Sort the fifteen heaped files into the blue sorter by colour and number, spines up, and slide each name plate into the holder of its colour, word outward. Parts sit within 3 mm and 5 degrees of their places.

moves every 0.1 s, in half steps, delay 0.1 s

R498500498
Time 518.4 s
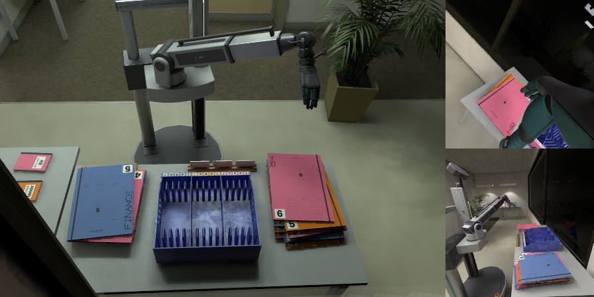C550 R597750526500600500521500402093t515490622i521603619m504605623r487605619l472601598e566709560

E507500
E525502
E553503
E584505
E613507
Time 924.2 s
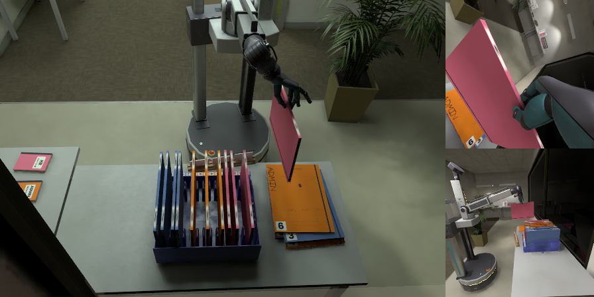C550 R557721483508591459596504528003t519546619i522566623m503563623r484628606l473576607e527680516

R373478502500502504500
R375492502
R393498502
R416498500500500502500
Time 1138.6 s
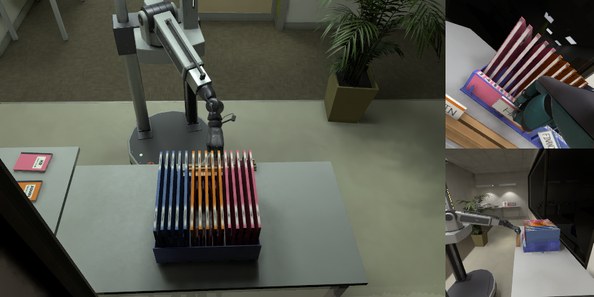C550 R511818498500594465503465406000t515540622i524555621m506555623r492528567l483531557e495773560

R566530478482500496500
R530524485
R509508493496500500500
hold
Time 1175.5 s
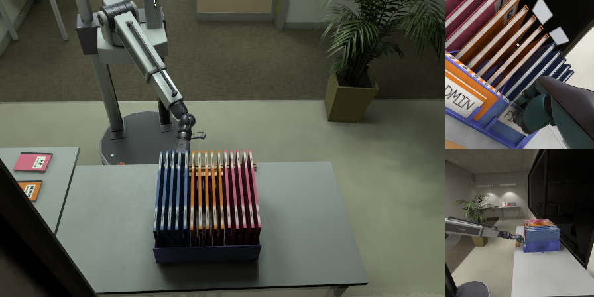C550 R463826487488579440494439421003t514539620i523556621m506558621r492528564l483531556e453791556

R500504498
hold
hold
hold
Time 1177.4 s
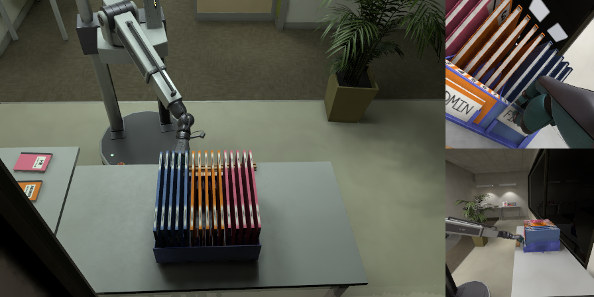C550 R463826487493580440490440421003t515539620i523555621m506557620r492528564l483531556e452791556

hold
hold
hold
R500504496500500502500
R500506496500500504500
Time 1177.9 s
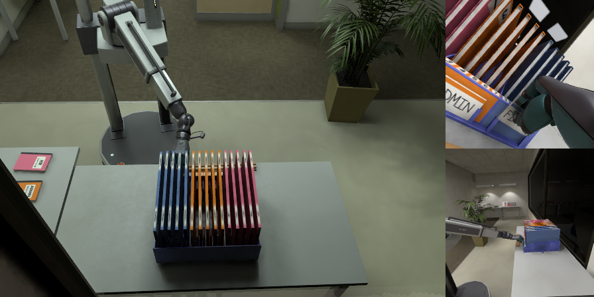C550 R463826487493580440490440421003t515539620i523555621m506557620r492528564l483531556e452791556

hold
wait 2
Rt502504499i500498500m500499500r500500499
R499502494t500499500i500499500m500499500r500500499
R499500494i500501500m500501500r499500500
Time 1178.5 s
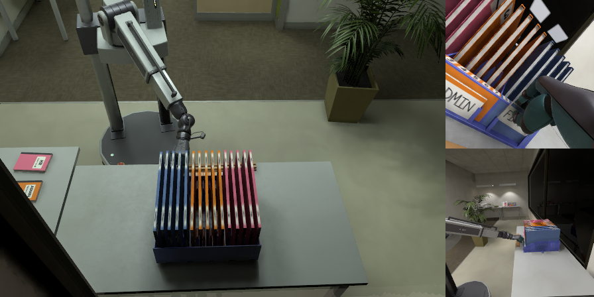C550 R463827487492579440491439421003t515539620i523556622m506558621r493528564l483531556e452791556

R499500494r499500500
Rt501500500i500502501m500502500r499500500
Ri500501500r500500499
hold
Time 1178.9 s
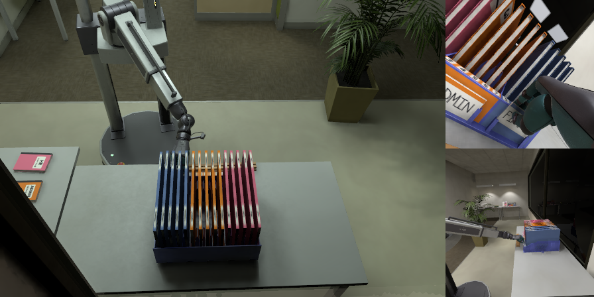C550 R463826486492579440491439421007t515537621i523557622m506559621r492528564l483531556e452791555

hold
hold
Rt500496500i499504501m500503500
Rt500496499
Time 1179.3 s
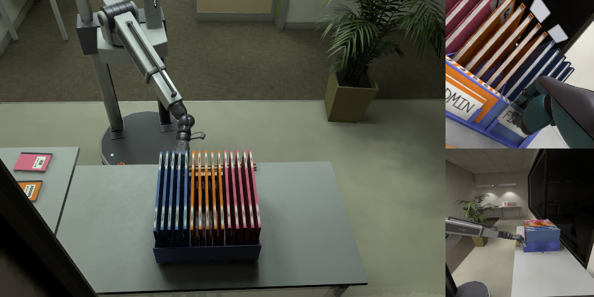C550 R463827486492579440491439421009t515536621i523559622m506561621r492528564l483531556e452791555

hold
Rt500498501i501504501m500502501r500501505l500500505
Rt500498501m500502501r500501506
Rt500498501l500500509
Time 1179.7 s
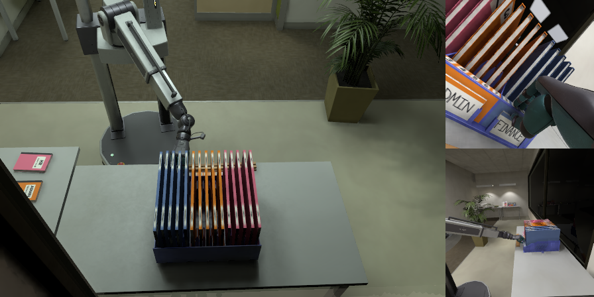C550 R463827486492579440491439421017t515532621i523564623m506564621r492529568l483531560e452791555

Rt500498501m501501501r499502508l500500504
Ri500501500m501501501l500500506
Rr499502506l500500505
Rl500502506
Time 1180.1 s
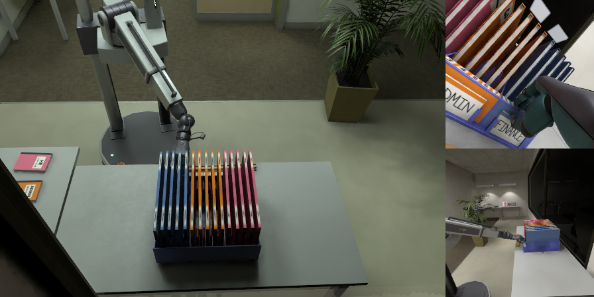C550 R463827486492579440491439421020t515530622i524565623m507565623r491531576l483531567e452791555

Rl500501503
R499486510t500497500i500503500m500503500
R498460528t500494500i500507500m500506500l500501502
R496440550t500490500i500511500m500510500
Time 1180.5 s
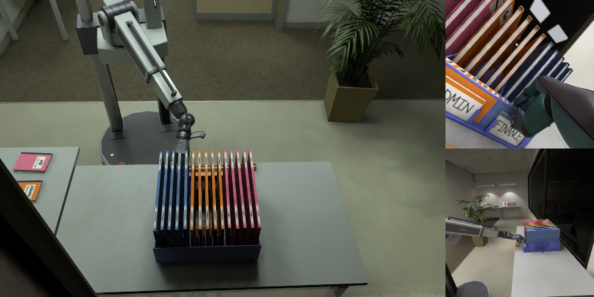C550 R463823489492579440491439421026t515527622i524568624m507568623r491532578l482532569e452788558

R494432566t500490500i500511499m500510500
R496428574i500507499
R497426576
R496432570i500500499
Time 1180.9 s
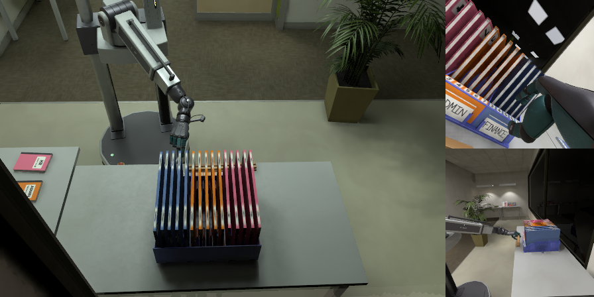C550 R463808504492579440491439421045t514518622i524578623m507578623r491532578l482532570e450774572

R495440562
R496460544
R498482520
hold
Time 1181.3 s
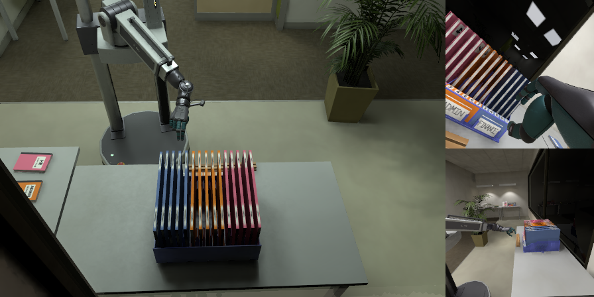C550 R462799514492579440491439421045t514517622i524578623m507578623r491532578l482532570e448766582

hold
hold
hold
hold
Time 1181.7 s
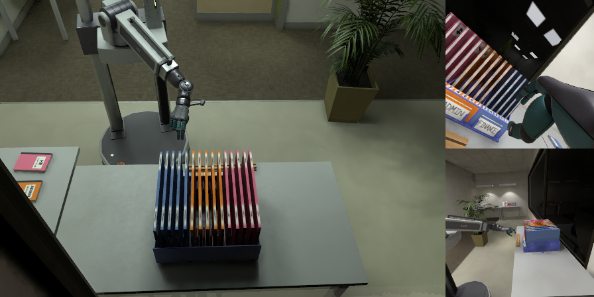C550 R462799514492579440491439421045t514517622i524578623m507578623r491532578l482532570e448766582

hold
hold
hold
hold
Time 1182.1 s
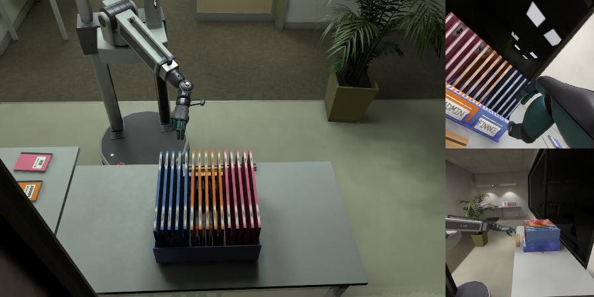C550 R462799514492579440491439421045t514517622i524578623m507578623r491532578l482532570e448767582

hold
hold
hold
hold
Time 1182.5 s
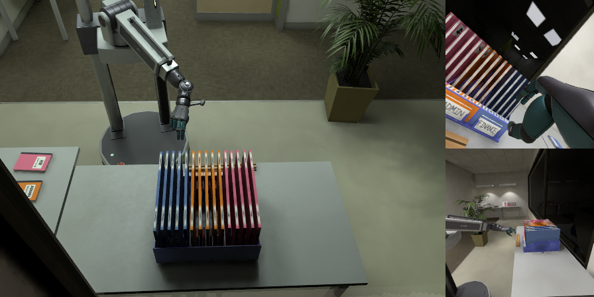C550 R462799514492579440491439421045t514517622i524578623m507578623r491532578l482532570e448767582

done
